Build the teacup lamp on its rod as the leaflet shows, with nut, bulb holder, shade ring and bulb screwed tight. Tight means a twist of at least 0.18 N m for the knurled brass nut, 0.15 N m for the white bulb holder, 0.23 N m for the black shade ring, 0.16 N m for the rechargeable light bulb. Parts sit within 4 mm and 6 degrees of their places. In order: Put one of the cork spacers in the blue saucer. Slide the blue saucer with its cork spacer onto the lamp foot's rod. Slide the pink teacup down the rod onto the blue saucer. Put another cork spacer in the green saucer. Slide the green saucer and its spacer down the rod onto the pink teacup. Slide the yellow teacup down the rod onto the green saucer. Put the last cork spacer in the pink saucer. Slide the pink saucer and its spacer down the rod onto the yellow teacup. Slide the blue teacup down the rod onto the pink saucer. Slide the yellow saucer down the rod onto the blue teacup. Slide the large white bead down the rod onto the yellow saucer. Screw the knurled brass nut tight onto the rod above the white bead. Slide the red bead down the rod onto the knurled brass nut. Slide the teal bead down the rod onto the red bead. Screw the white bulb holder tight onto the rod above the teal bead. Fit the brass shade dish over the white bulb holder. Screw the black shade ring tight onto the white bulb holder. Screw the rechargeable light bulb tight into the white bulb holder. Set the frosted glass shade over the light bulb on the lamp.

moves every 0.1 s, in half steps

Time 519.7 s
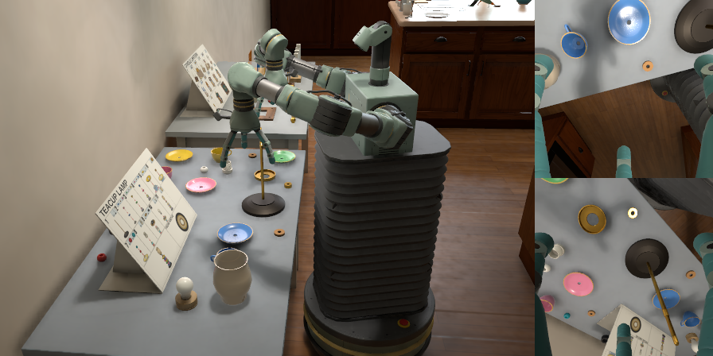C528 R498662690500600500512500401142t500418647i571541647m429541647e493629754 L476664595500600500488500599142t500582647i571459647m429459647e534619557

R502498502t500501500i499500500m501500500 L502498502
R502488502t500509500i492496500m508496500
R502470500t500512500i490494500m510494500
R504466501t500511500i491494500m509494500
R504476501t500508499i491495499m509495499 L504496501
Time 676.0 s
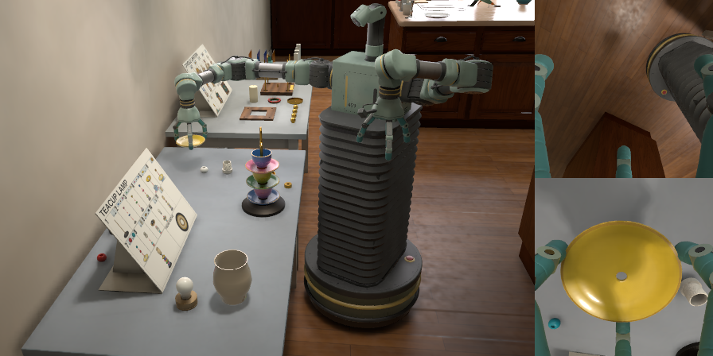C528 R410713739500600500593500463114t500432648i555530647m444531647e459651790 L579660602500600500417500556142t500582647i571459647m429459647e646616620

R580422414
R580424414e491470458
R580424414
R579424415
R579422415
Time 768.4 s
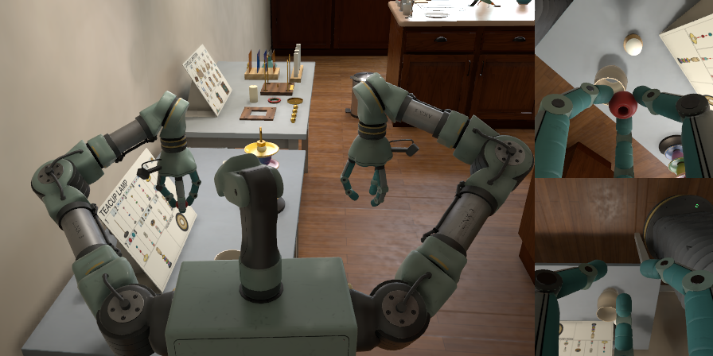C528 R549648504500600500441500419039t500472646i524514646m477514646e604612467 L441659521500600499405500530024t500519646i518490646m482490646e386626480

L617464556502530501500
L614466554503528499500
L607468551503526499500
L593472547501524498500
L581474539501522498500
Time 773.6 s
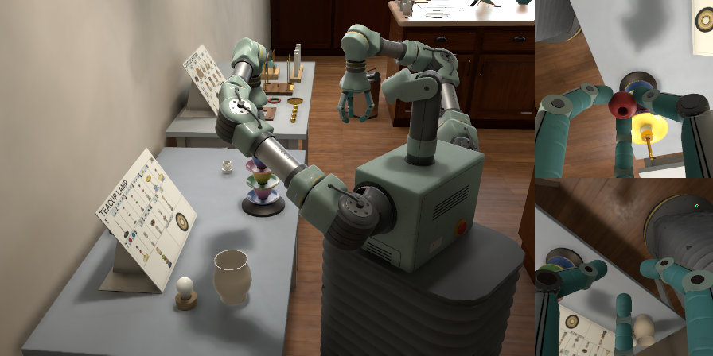C528 R559648632500600500510500400039t500472646i524514646m477514646e625612641 L481650607500600500401500487024t500519646i518489646m482490646e475614540

B543450506
B540453505
B537456505
B533460504
B530465504
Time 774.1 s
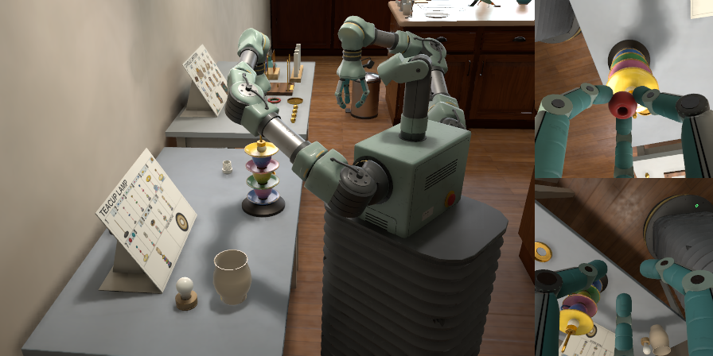C528 R561648664500600500512500401039t500472646i524514646m477514646e626612673 L483650638500600500401500485024t500519646i518489646m482490646e479614570

B526470503
B521475503
B516481502
B512487502
B506492501
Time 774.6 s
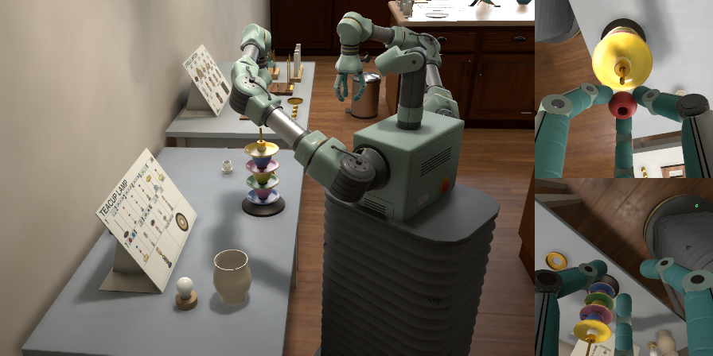C528 R562648680500600500513500401039t500472646i524514646m477514646e627612690 L484650653500600500401500484024t500519646i518489646m482490646e480614585

hold
hold
hold
Li491505496m512504494
hold
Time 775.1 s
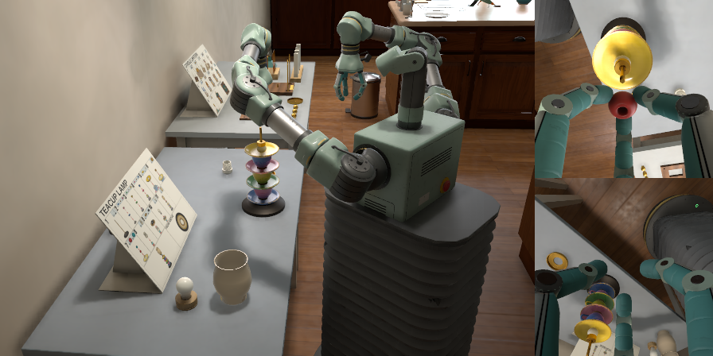C528 R562648680500600500513500401039t500472646i524514646m477514646e627612691 L484650653500600500401500484024t500519646i518489646m482490646e481614586

hold
hold
hold
hold
hold
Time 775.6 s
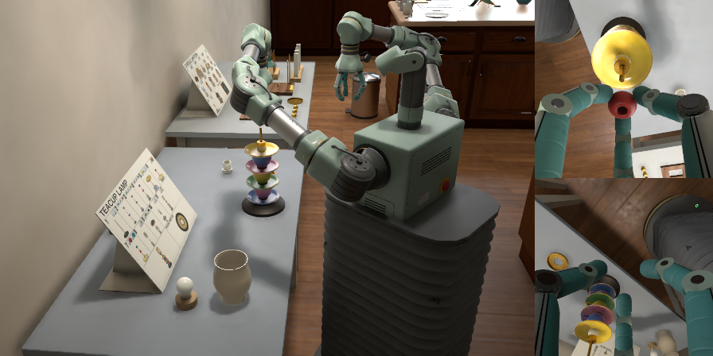C528 R562648680500600500513500401039t500472646i524514646m477514646e627612691 L484650653500600500401500484024t500519646i519490646m483489646e481614586

hold
L501512497
L503526497i489504495m510505495
L502538495
L500542496
